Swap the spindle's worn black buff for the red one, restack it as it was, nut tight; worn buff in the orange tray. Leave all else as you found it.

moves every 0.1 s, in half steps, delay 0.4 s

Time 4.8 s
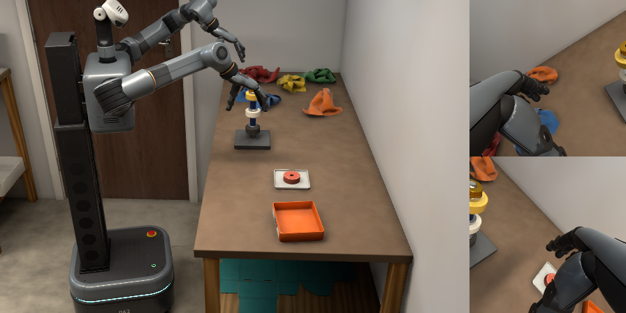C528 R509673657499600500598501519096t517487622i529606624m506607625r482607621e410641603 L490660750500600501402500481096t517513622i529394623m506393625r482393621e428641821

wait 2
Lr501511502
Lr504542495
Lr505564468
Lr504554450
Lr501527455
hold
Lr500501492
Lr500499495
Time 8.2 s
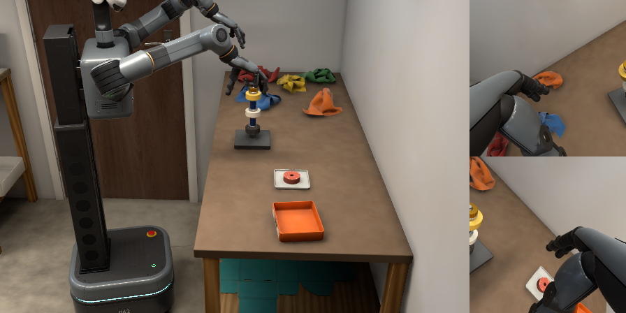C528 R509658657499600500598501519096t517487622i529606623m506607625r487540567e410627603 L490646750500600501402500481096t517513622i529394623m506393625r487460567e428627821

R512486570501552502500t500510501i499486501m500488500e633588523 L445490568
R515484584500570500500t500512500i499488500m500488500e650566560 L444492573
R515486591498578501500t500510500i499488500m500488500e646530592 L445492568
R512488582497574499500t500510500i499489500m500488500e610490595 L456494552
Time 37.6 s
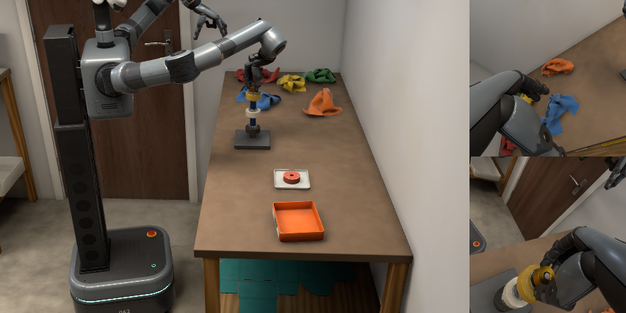C528 R516673706500600501441499581025t518526623i525568625m506566625r487542557e459630637 L471643773500600501402500481096t517513622i529394623m506393625r487460567e404629839

hold
R502496499496498498500
hold
hold
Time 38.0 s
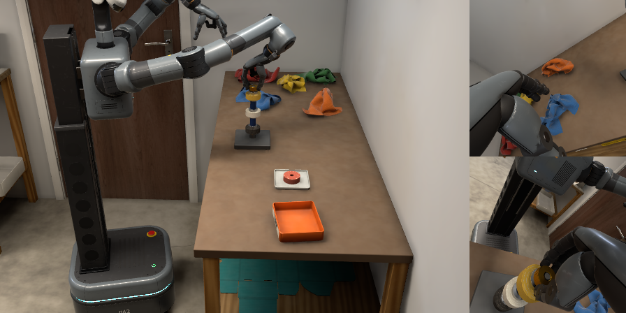C528 R516673706499600501408498540025t517526623i525568625m506566625r486543556e466632654 L471643773500600501402500481096t517513622i529394623m506393625r487460567e405629839

R502498499497506499500t500512497i499492498m500494498
R500496500497514499500t500502500i500499500m500499500
R500496500497528499500t500499500i500501500m500501500
R502498499497544499500t500499500i500502500m500501500e486488462
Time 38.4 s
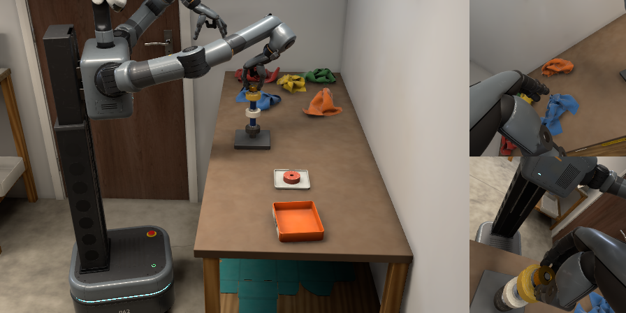C528 R516673706499600501407499538025t517526623i525568625m506566625r486543556e466632656 L471643773500600501402500481096t517513622i529394623m506393625r487460567e405629839

R499498498500568500500t500499500i500502500m500502500
R499498498500590500500t500498500i500502500m500503500e459480412
R497500495500600500500t500493500i501506500m500507500r500499503
R495500496500602500500t500493500r500499505e442474414
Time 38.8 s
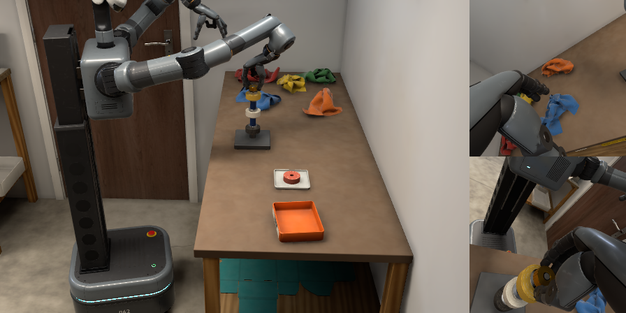C528 R516673706499600500415499552028t517524624i526569625m506568625r486543556e465632653 L471643773500600501402500481096t517513622i529394623m506393625r487460567e405629839

R497500499501602502500t500496500i500503500r500499505
R498500501501602502500r500499505
R498502501502594499500r500499505e442470453
R497502499502590499500i500500499r500499504
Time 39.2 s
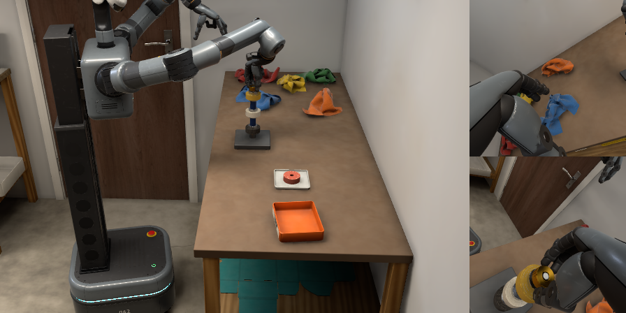C528 R516673706500600500465500594036t517520624i526574625m506573625r487542558e458628636 L471643773500600501402500481096t517513622i529394623m506393625r487460567e404629839

R496500500500588500500r500499503e459468482
R497500502500584500500
R499500503500586500500
R501502502500588500500
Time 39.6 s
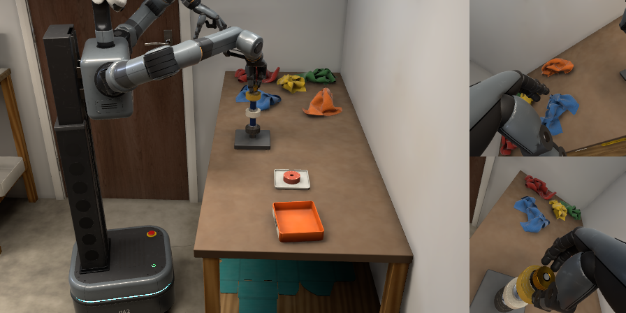C528 R516673706499600500538500592041t517518624i526575625m506575625r487541564e445622623 L471643773500600501402500481096t517513622i529394623m506393625r487460567e404629839

R501502502499592498500e511474531
R500502500499596498500
R501500502499600498500e529464564
R503500501497602499500
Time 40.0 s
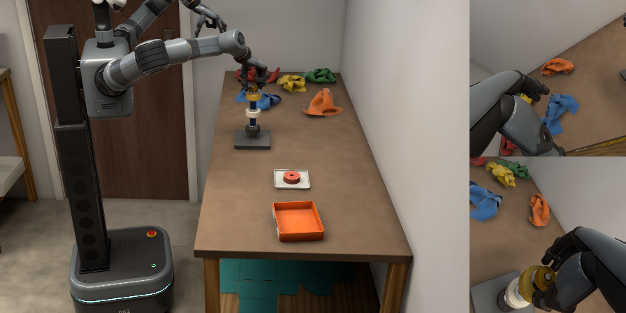C528 R516673706499600501587501550041t517518624i526576624m506575625r487540566e439617621 L471643773500600501402500481096t517513622i529394623m506393625r487460567e405629839

R503498501497604499500
R503498501497602499500e532474597
R502500499497602499500e527476603
R502498499496602500500e524484602
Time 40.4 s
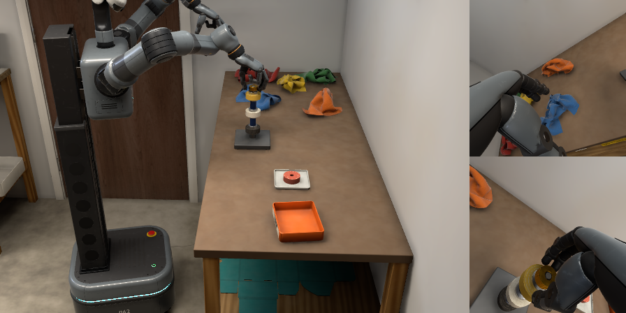C528 R516673706499600502598501479041t517518624i526576624m506575625r487540566e443611630 L471643773500600501402500481096t517513622i529394623m506393625r487460567e405629839

R500496500497598502500
R500498500498586501500e517508576
R501500497497564499500e504498565
R501498497497536499500
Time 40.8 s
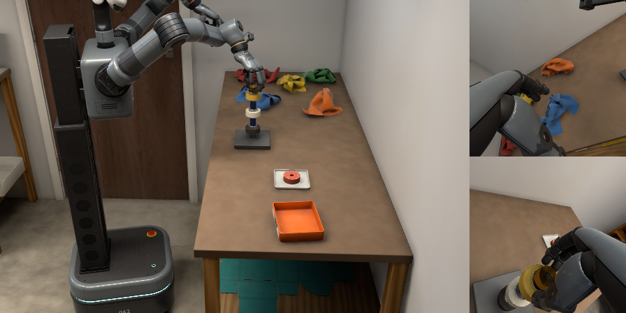C528 R516673706500600501555501417041t517518624i526576624m506575625r487540566e450605650 L471643773500600501402500481096t517513622i529394623m506393625r487460567e405629839

hold
hold
hold
Rt500504500i500498500m500496499
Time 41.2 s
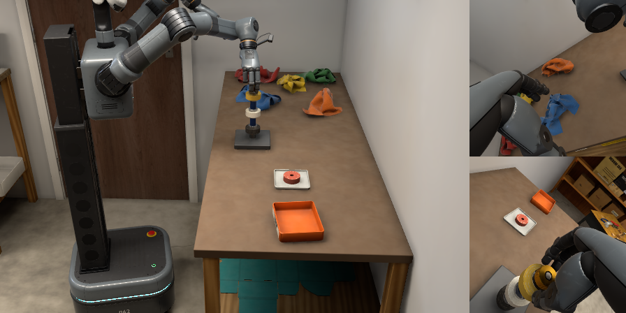C528 R516673706501600500502500400041t517518624i526576624m506575625r487540566e453605667 L471643773500600501402500481096t517513622i529394623m506393625r487460567e405629839

Rt500505500i500496500m500494499
Rt500505500
Rt500504500i500496500m500495500
Rt500504500i500496500m500496500
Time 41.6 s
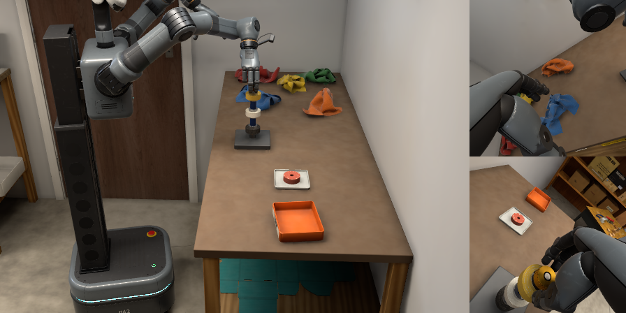C528 R516673706501600500500500400041t517518624i526576624m506575625r487540566e454605668 L471643773500600501402500481096t517513622i529394623m506393625r487460567e404629839

Rt500504500m500496500
Rt500501500i500496500m500501500
Ri500501500m500499500
Rt501509498i500497500m500496499r500500499
